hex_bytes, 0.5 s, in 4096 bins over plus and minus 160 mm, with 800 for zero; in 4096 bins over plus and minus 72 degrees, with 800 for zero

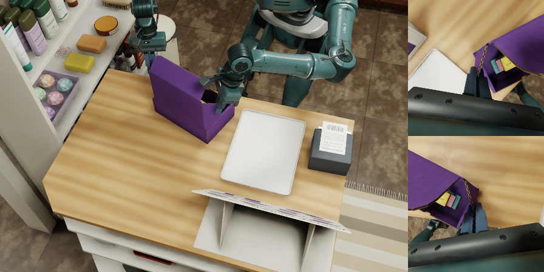R -217 1063 1020, 1 95 -30, -100 1 -2, 2. L -4 1064 850, -30 95 -6, -21 -1 98, 2. Base. Camera 2051, -4 82 58, 100 4 0

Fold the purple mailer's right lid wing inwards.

82264884268787DC18FFF8289B68469758743ECFFF800800800
